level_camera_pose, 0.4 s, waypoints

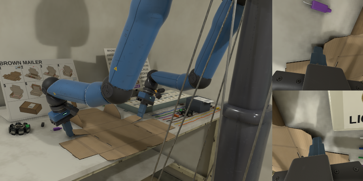R 60 448 1290, -26 93 -25, 67 36 65, 0. L -240 448 995, 26 93 25, 67 -36 65, 0. Base. Camera 467, 2 23 97, 100 -9 0
R515612572474593475567536565000 L440612499526593525567464565000 B500500500

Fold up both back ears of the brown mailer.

R512605570470591471565542564000 L443605502530591530565458563000
